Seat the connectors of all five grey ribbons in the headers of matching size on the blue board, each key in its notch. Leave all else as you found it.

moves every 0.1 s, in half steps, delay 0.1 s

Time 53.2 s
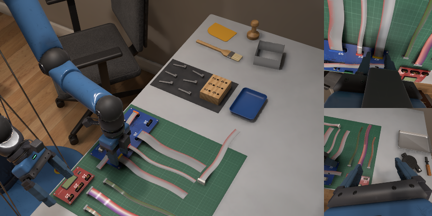C547 R424746399563571468474480406094e327745451 L456778449501600499447500415041e404730510

L500482500
L500494500
hold
hold
L498500500500500500460
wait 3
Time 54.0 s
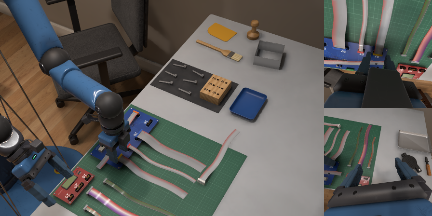C547 R424746399563571468474480406094e327745451 L456776449500600500447500415041e405729509

hold
hold
hold
hold
L500502500
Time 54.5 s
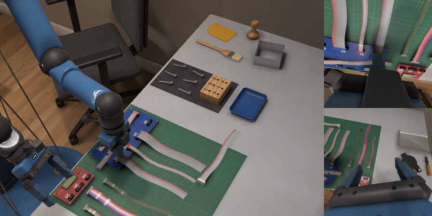C547 R424746399563571468474480406094e327745451 L456776449500600500447500415000e405729509

L500508500
L500510500
L500512500
L500512500
L500512500
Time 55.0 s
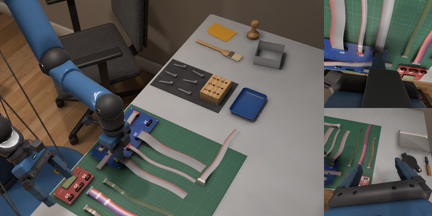C547 R424746399563571468474480406094e327745451 L456778449500600500447500415000e405729510

L500514500
L500520502
L500522500
hold
hold
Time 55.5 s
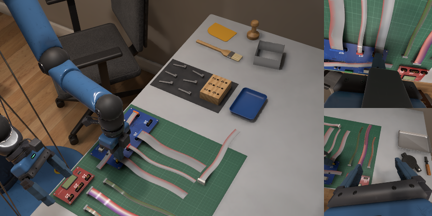C547 R424746400563571467474480406094e327745451 L456778449501600499447500415000e405729509

L500508500
L500496500
L500494500
L500494500
hold
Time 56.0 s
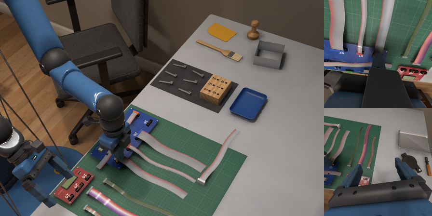C547 R425746399563571468474480406094e327746450 L456778448500600500447500415000e405729509

hold
hold
hold
hold
hold
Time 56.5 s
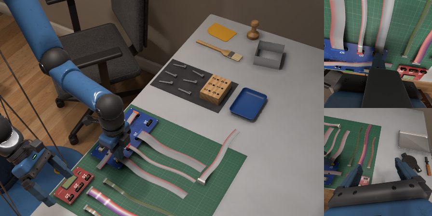C547 R425746399563571468474480406094e327745450 L456777449500600500447500415000e405729509

L500500500
hold
hold
hold
L500490500500500500520
L502478500
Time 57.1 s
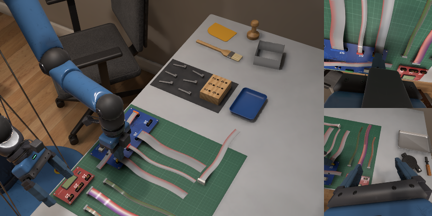C547 R425746399563571468474480406094e327745451 L456777449500600500447500415000e405729509

L511470496499498496500
L527466492496498491500
L552478483490500484500
L575492476487498476500
L594498470484498471500
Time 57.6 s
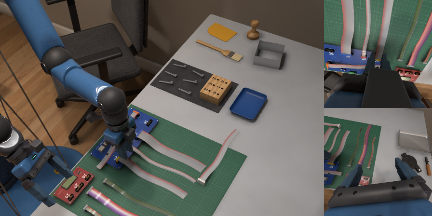C547 R424746399563571468474480406094e327745451 L465771446510599495448500415020e407728508

L607498465480498465500
L611496463478498464500
L611494465478498464500
L611494465478498464500
L609494465478498464500
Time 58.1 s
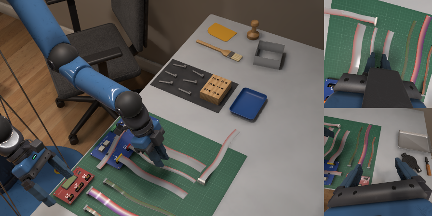C547 R424746399563571468474480406094e327745451 L494770436540589478450501413020e413723506

L600496469481498467500
L584502472484498471500
L559512481487498478500
L534518489491500488500
L515512495
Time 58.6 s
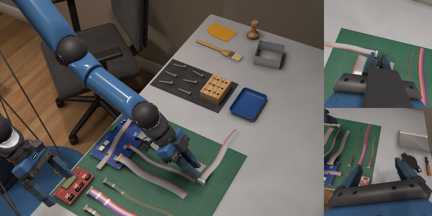C547 R425746399563571468474480406094e327745451 L517772429561571466451500413020e424711501

hold
hold
hold
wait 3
L498500500
hold
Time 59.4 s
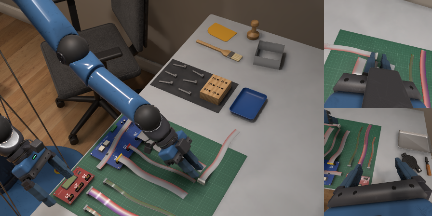C547 R424746399563571468474480406094e327745451 L518772428562571466451500413020e424711501

hold
hold
R500504500 L500502500
R500516500e500518500 L500516500e498520500
R500530500e502534500 L500530500e498538502
R500534500e502538500 L500536500e498542502
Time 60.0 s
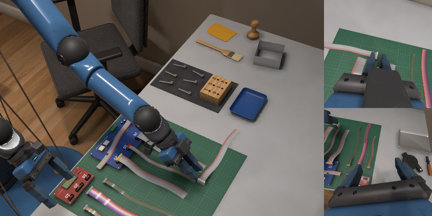C547 R424750399563571468474480406094e327749451 L517776429562571466451500413020e424715501

R500524500e500526500 L502524500e498528500
R500510500
hold
hold
hold
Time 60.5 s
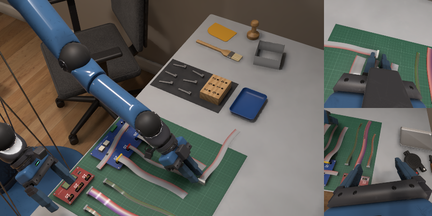C547 R425753399563571468474480406094e327753450 L517779428562571466451500413020e424718501

hold
L504506499500506500500
L506508499500514498500
L504504501
hold
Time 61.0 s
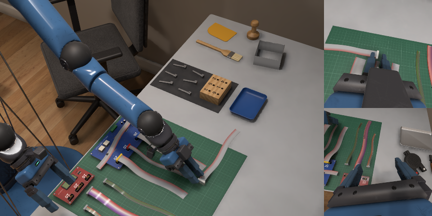C547 R425753399563571468474480406094e327753450 L518781428560570462446501416020e425717502

L500500500
hold
hold
hold
L500500500498500500480
hold
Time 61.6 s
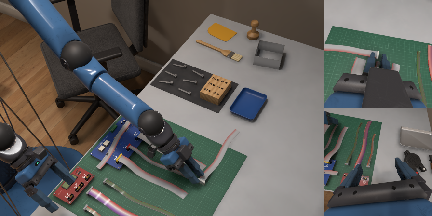C547 R425753399563571468474480406094e327753450 L518781428560570462446500416020e425717501

hold
L500500500
hold
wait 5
L498496500
L496486503
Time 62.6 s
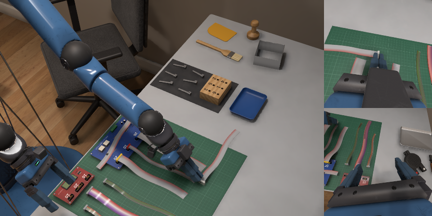C547 R425753399563571468474480406094e327753450 L519781428560570461446500416005e425718502

L496482503
L498488500
L498496500
hold
hold
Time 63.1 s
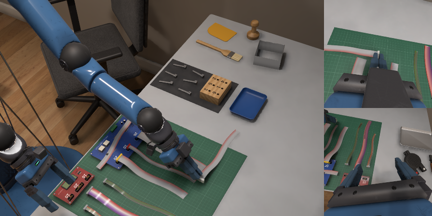C547 R425753399563571468474480406094e327753450 L518778429560570461446500416005e424720503

L495476507502504502500
L485454517505510503500
L470456533505520505500
L458466545505530505500
L453482559506536507500
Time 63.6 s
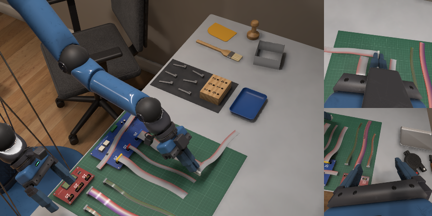C547 R425753399563571468474480406094e327753450 L514771432555573459439501420005e421726508

L449496568506542507500
L450502572505544505500
L454502575503544504500
L459502576499544504500
L461504578496546503500
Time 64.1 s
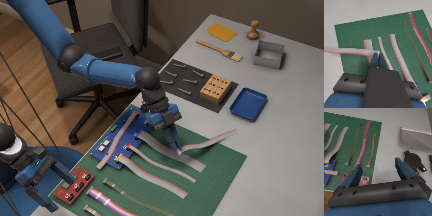C547 R425753399563571468474480406094e327753450 L500769453531577444412500453005e413739526

L466512581496546501500
L470522582494544499500
L475534577491538498500
L481544565491532498500
L489538547494524499500
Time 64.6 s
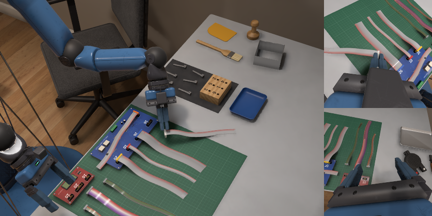C547 R425753399563571468474480406094e327753450 L492775474507573432400500490005e412743538

L494530528496514501500
L497520513498506500500
L499510504
L500504500
L500504500
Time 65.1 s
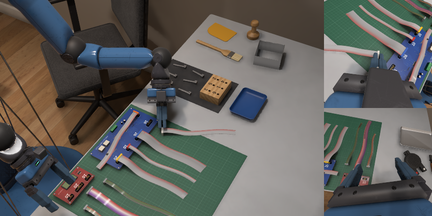C547 R425753399563571468474480406094e327753450 L490781480500571429400500500005e413742540

hold
hold
L500502500500500500534
hold
hold
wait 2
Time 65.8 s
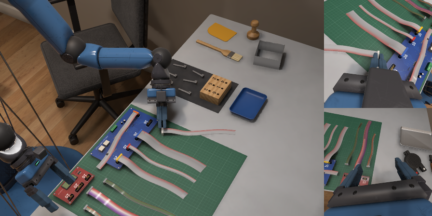C547 R424753399563571468474480406094e327753450 L490781480500570429400500500013e413742540

hold
hold
hold
L498496500
L499486504
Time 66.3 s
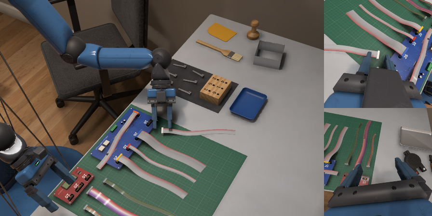C547 R425753399563571468474480406094e327753450 L490781480500570429400500500039e412742540

L499474506502498502500
L501466504505494505500
L500468500508490511500
L500482498515478521500
L499496496523466530500
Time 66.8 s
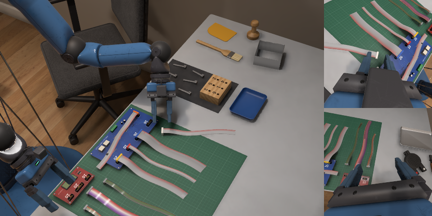C547 R425753399563571467474480406094e327753450 L490774481500575434401491490039e414742539

L501504494527454533500
L501506494532446534500
L499504494534442534500
L499502496533440532500
L499502496532438528500
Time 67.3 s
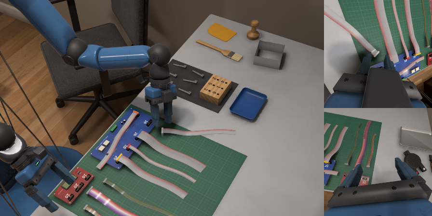C547 R425753399563571467474480406094e327753450 L490775479500592460426473438039e417738531

L501502496534436524500
L500502498534434517500
L500500498533436513500
L499500496531440510500
L500500498526448505500
